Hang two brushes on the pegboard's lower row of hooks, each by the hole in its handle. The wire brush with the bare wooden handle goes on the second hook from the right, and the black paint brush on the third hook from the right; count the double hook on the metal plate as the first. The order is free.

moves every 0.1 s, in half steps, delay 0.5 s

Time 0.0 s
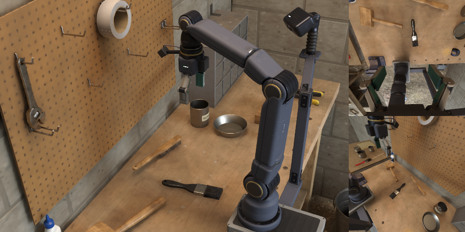C534 R503682550500600500546500589096e556651505

hold
R497506504500496500500
R494516511500488500495
R486534524500480500500
R478554537500472500489
R470570546500466500500
R467580553500464500491
R464584557500466500500
R464586559502466500493
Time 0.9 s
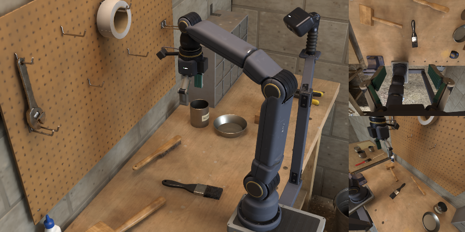C534 R501686553500600500538500592094e555651506

R464588559502466502500
R464586559502466502492
R464586559502466500500
R464586559502466500492
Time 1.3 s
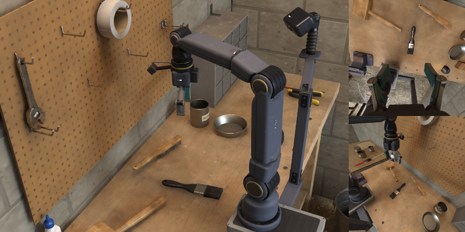C534 R493705566501600499510501600079e547651513

R464586559502466502500
R462586558500466502493
R462586558500466500500
R464586559502464500493
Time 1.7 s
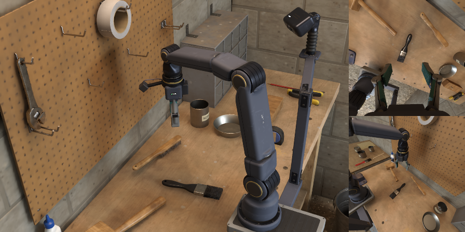C534 R486722577501600500487500599069e535653523

R463586561502464502500
R462586558502466502495
R464586555502466502500
R469584550502466502500
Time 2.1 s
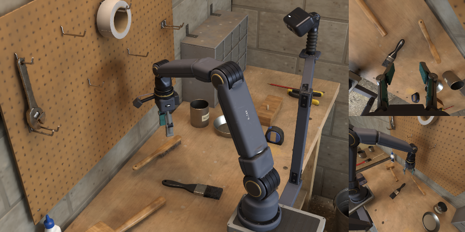C534 R477744591501600499458501591058e523661536

R475578542502470502500
R478570533502478500500
R484554522502486500500
R491534515
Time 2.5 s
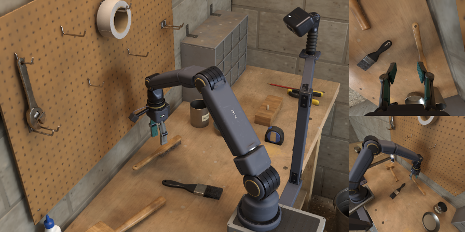C534 R470761602501600499438501579050e513673550

R497516508
R498506502
hold
hold
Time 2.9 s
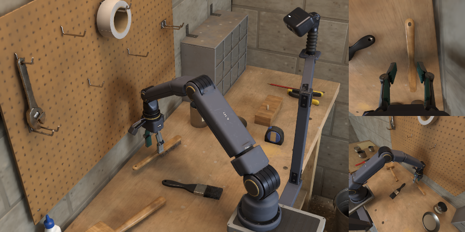C534 R466777610501600500425501566050e508684559

R500502502500500500495
R499518504
R497532504500500502487
R498532502
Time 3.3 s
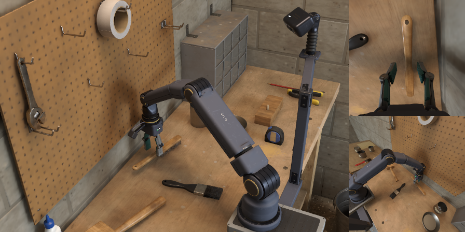C534 R465778610500600500425500567050e507686560

R500526502500500500460
R500516500500500500460
hold
R500502500
hold
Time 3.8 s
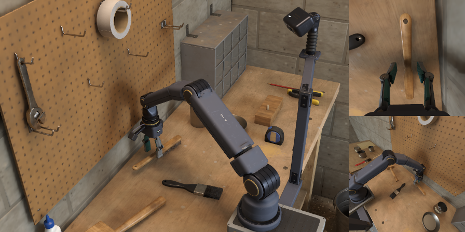C534 R465783611500600500425500567044e506688562

hold
R500492500
R502478498
R509458495
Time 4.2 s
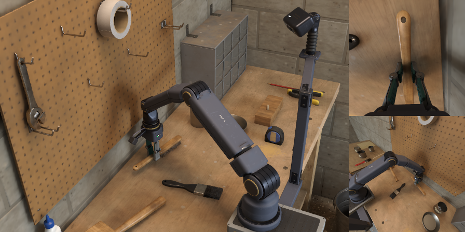C534 R465785611499600500425500567019e506689562

R518442491500502498500
R529426487500508500500
R537416484502518500500
R545412485504526503500
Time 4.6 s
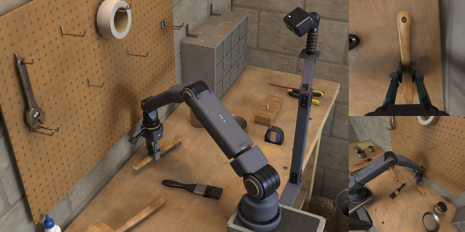C534 R465784611499600500425500567018e507688562

R549410488503530507500
R550408494504532511500
R551406496506530513500
R553404499506528513500
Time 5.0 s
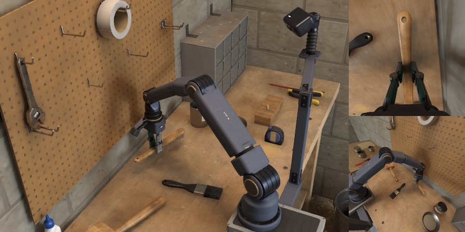C534 R471768608499600501430499572018e513677556

R553404501506526515500
R551406500505526517500
R551406500503526517500
R551404500501526516500
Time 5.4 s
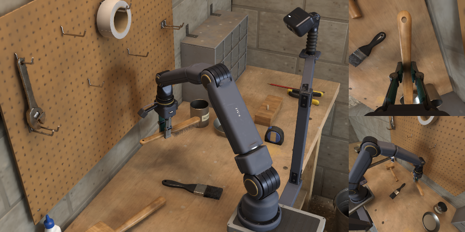C534 R480751606493600505446492584018e525664545

R551404500501524518500
R551406500501524518500
R547406500499526518500
R532410505495528517500
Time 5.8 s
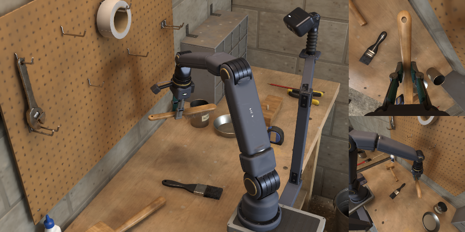C534 R492729606482598512466483593018e536656534

R514420511493528515500
R494434513492524511500
R479448515493518507500
R477464514497510504500
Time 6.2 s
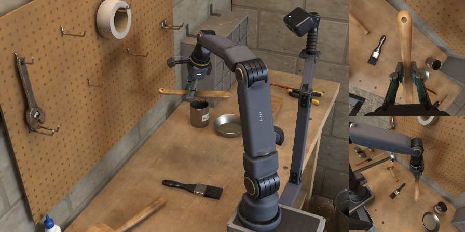C534 R503708606471594517488479597018e544653525

R482478509
hold
R498498502
hold
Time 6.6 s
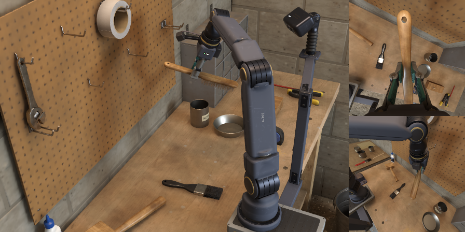C534 R504691609465592518510485598018e543653528

R500500500
R496498499
R478486500
R458476499500498500500
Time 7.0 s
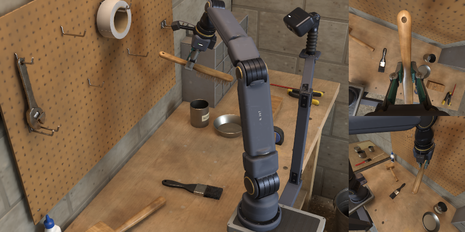C534 R502688610464591519512484598018e542654530

R455474501
R464480500
R475490502
R486498502
R491506503
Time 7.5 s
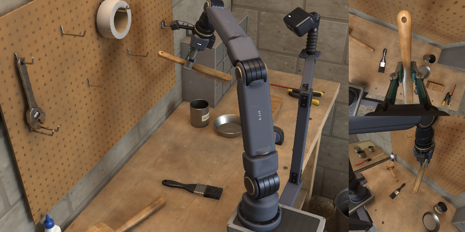C534 R498686610464591518511485598018e540655532

R493512503
R495514503
R493514503
R493516503
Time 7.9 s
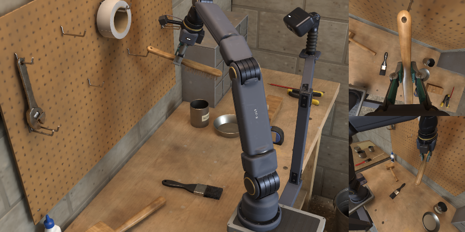C534 R491682610464591518511485598018e538656535

R493518503502500502500
R491522505508500513500
R489526506512500524500
R487528508515500529500
